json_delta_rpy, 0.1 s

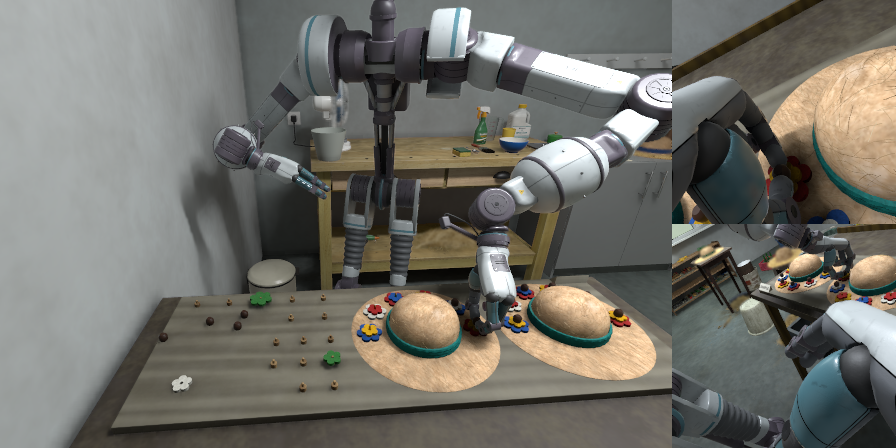R 223 -174 202, -69 37 -62, 51 86 -5, 119, tips 21 -14 152, 30 130 154, 6 130 155. L 530 338 32, 9 -11 -99, -92 -40 -4, 2, tips 24 -41 132, 27 -72 135, 9 -56 79. Base. Camera 1189 248 541, -86 -30 -41, -32 95 -1

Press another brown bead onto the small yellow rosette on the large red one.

{"left": {"grip": 0.00}}
